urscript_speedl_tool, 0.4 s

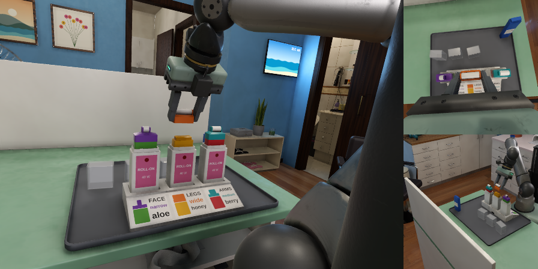R -34 68 485, -22 87 43, 90 1 44, 46. Base. Camera 277, 2 22 98, 100 -9 0

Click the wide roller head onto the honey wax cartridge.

speedl(in_tool([-0.025, 0.010, 0.044, 0.00, 0.00, 0.00]), a=5)
rq_move(174)
set_base([0.000, 0.000, 0.000])
